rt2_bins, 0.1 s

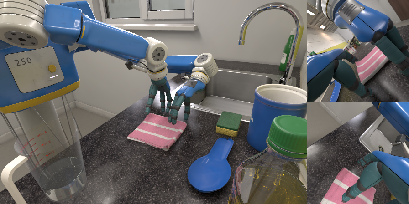R 473 228 37, 4 -39 -92, -8 92 -39, 96, tips 15 -12 123, 21 104 125, 4 108 125. L 569 234 35, 4 -41 -91, -7 91 -41, 96, tips 16 6 123, 21 -104 125, 4 -107 125. Camera 865 -225 384, -59 66 -46, 76 64 -6

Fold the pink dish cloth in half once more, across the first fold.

0 128 128 128 128 128 128 0 128 128 128 128 128 128 129 127 129 128 128 128 128 128 128 1 129 128 128 128 128 128 128 128 128
